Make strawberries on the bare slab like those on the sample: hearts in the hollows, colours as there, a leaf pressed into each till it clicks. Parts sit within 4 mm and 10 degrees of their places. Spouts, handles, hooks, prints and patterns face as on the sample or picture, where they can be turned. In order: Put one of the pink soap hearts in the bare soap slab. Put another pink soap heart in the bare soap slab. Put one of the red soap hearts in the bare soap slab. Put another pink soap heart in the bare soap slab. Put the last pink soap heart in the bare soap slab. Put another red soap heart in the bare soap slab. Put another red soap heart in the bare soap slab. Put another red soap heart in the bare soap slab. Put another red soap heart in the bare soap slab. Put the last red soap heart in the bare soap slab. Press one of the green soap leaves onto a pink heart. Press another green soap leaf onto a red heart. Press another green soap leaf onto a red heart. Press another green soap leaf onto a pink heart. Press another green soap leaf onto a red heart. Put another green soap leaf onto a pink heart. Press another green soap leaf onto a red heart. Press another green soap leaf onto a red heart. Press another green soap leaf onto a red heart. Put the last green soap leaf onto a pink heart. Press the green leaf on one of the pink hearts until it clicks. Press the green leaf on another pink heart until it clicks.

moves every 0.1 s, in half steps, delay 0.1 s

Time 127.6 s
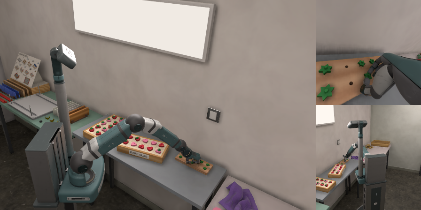C527 R579769564498597524600500507007t517531606i518562608m507544574e485667519

Rt501502498i501495497m500500498
Rt501506497i501493496m500500497
R498496501t501508496m500500497
R490474507500498500500t500509496i502491496m500500497
R474452515500496500500m500500497
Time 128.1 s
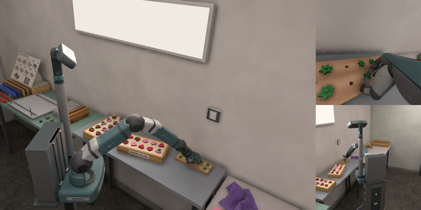C527 R579769564498597524600500507006t518531606i518561608m507544571e485667519

R439448536500490500500i502490495m500500497
R409458555497484499500t500506497i501491496m500500497
R392468565497480499500i501492496m500500497
R386474568498478501500i501491496m500500497
R383478571498476501500t500507497i502490495m500500497
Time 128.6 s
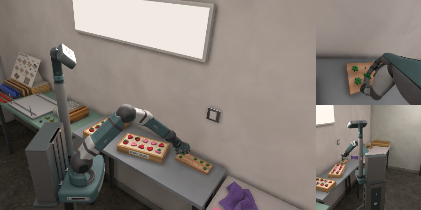C527 R561758574497597523598499518006t518532606i518561609m507544567e473655521

R384478573498476501500t500508496
R384478573498476501500m500501498
R383478571498474501500
R385482570498474501500
R392490567498476501500
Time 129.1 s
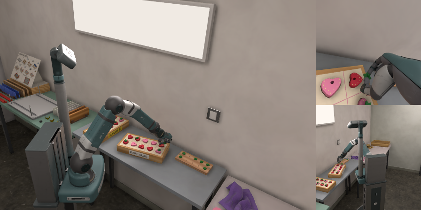C527 R531752591492598520592499539006t518532607i518561609m507545563e458645524

R420508551500482500500
R451524532500490500500
R475524517
R491512509
R497502504500500500500
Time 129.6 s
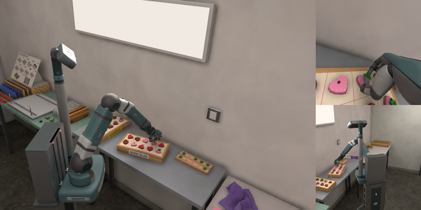C527 R513755602489598518586500551006t518532607i518561609m507545563e452644527

hold
hold
R498504501
R498508501
R500510500
R500510500
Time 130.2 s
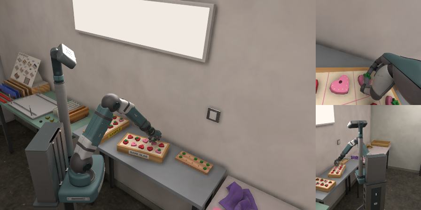C527 R513756602489598518586500552006t518532607i518561609m507545563e452644528

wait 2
R500500500
hold
Rt500510495i502488493
R500504500t501515492i504484489
R500508500i504483489
R500510500t501517491i504482489
